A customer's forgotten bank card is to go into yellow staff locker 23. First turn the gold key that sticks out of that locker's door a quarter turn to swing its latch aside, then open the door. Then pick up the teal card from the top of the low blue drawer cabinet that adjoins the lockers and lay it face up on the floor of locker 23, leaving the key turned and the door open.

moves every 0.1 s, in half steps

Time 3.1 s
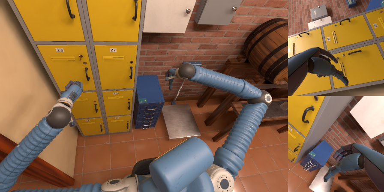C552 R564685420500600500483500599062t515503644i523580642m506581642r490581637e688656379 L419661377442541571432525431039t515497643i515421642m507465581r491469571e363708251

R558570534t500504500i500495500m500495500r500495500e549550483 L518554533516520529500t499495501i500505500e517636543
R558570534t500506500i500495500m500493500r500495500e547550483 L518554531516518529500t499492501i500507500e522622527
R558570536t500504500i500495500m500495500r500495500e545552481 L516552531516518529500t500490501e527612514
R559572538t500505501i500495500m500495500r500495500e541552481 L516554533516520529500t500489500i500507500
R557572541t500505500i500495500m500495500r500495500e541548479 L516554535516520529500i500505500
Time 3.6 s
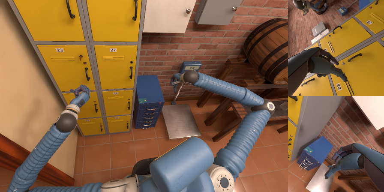C552 R579704431500600500483500598046t515511644i523572642m506572642r490573637e701669374 L423675387449515585416513447024t516486644i515430642m506464580r491469571e369740257

R555572539i500495500m500495500r500495500 L514550531514518527500t499497500i500505500
R554566537t500504500i500495500m500495500r500495500 L512538525511514521500t499495500i500505500
R546556529t500505500i500495500m500495500r500495500 L509524515507510514500t498498500i500502499
R533540520t500505500i500495500m500495500r500495500 Lt499494500i501503499m500502498r500499498
R521522511t500505500i500495500m500496500r500495500 Lt498499500i500502500m500502500r500499500
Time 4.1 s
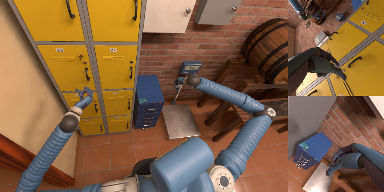C552 R590719439500600500483500599029t515520644i523563642m506563642r490565637e708679369 L426682392456502590410505456018t516483644i515436641m506464580r491468570e373750254

Rt500507501i500496499 Li500499501
Rt500514501i499493498m500496499 Lt499496500i500502499m500501499r500500499
R500496498t499500500i501500500m500499500 Lt499498500i500501500m500501500r500501500
Ri500502501 Lt499499500
Lt499497500i500503500m501501498r500500499
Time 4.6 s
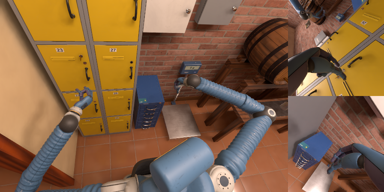C552 R591720439500600500483500599023t514523645i523561642m506561642r490562637e709680368 L426682392456502590410505456017t516483645i515437642m506464580r491469570e373750254

Lm501501496r500499497
R502494498 L504494498t499500500i499500500m500501501r500500501
L504492496t499500500i500499501
Lt499498500i500498501m500501501
Lt499497500m500501501
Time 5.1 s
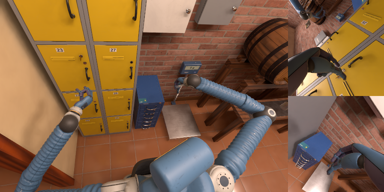C552 R591720439500600500483500599024t514522645i523561642m506561642r490562637e709679368 L426681392456502590410505456016t516482645i515437643m506464580r491469571e372749254

hold
hold
Le511526517
Le522552537
Le531566548
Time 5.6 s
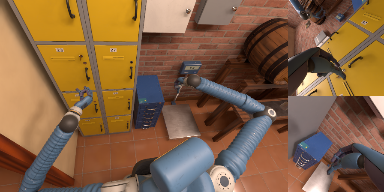C552 R591720439500600500483500599024t514522645i523561642m506561642r490562637e709679368 L426681392456502590410505456016t516481645i515437643m506464580r491469571e375754257

R502498498 Le533568550
Le537566554
Le542566556
Le546562559
Le548560559
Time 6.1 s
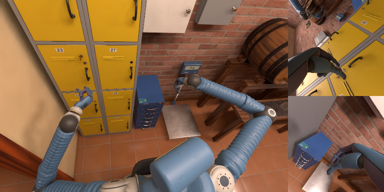C552 R591720439500600500483500599024t514522645i523561642m506561642r490562637e709679368 L426681392456502590410505456016t516481645i515437643m506464580r491469571e385771271

Le550558561
Le554556565
Le556554567
Le558548566
Le562544566
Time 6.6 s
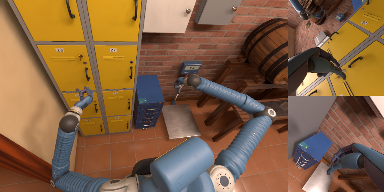C552 R591720439500600500483500599024t514522645i523561642m506561642r490562637e709679368 L426681392456502590410505456016t516481645i515437643m506464580r491469571e399785288

Le564540566
Le566538568
Le568534568
Le570528568
Le572524568
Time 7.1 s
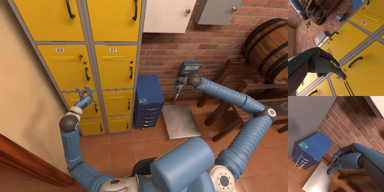C552 R591720439500600500483500599024t514522645i523561642m506561642r490562637e709679368 L426681392456502590410505456016t516481645i515437643m506464580r491469571e416794306

Le560518554
hold
hold
hold
L495480508502504496500
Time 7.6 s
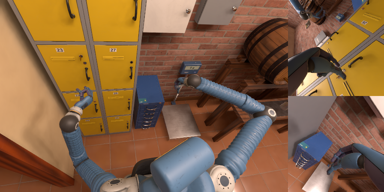C552 R591720439500600500483500599024t514522645i523561642m506561642r490562637e709679368 L426681392456502590410505456016t516481645i515437643m506464580r491469571e423795313

L493460522505512492500i500501500e498478538
L488436539507518488500i500503499m500501500e498460562
L485422551507524484500t499496500i500505498m501501497r500499497e497446574
L485412553509526481500t499497500i500501500m501501500r501500500e499438576
L487418549509526483500i500502500m500501500r500500499e504444570
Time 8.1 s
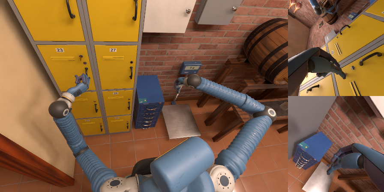C552 R591720439500600500483500599024t514522645i523561642m506561642r490562637e709679368 L424663405475501597405520475013t517480645i515440642m507464579r492468570e421783329

L488434539507520488500t498500500i499498501m500502501r500500502e506456556
L492454525505512492500t498499500i500499500e506472536
L497476510504506496500r500500501
L498490500502502498500
hold
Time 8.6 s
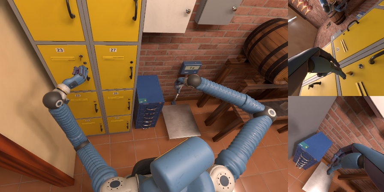C552 R591720439500600500483500599024t514522645i523561642m506561642r490562637e709679368 L423655410483500599405526484014t516480645i515439642m506465580r491468571e422776337

hold
hold
hold
hold
L496498496
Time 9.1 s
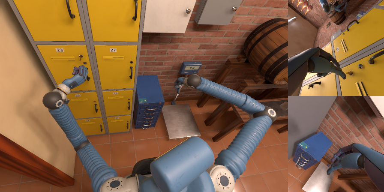C552 R591720439500600500483500599024t514522645i523561642m506561642r490562637e709679368 L423655410483500599405526484014t516480645i515439642m506465580r491468571e422776337

hold
hold
hold
L499496514t499498499i500501500m500501501
L496496530i500502499r500500499
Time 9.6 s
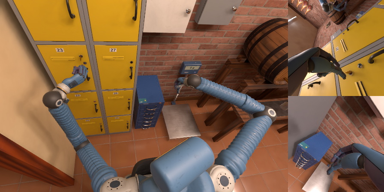C552 R591720439500600500483500599024t514522645i523561642m506561642r490562637e709679368 L422655412483500599405526484013t516480644i515439642m506465580r491468571e422776338

L493496543t499496500i500504499m500501498r500500497e513494515
L493494549t499499499i500502500m500501501r500501500e515492519
L493494553t499496499i500503501r500500501e513490519
L493494551t499498499i500499500e511492517
L493496543t499496499i500504499m500500498r500499498e509494515
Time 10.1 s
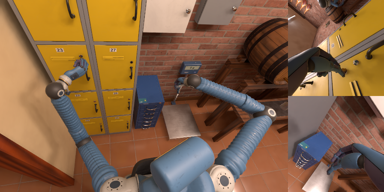C552 R591720439500600500483500599024t514522645i523561642m506561642r490562637e709679368 L421655426483500599405526484005t517474644i516442642m506465580r491468570e424773342

L494494530i499502500m500501501r500500501e509494511
L497494514t499498499i500501500m500501501r500501500
Lt499497499i500503499m500501499r500500498
Lt498501499i500502500m500500501r500500501
L500498498t498501499i499500501r500500501
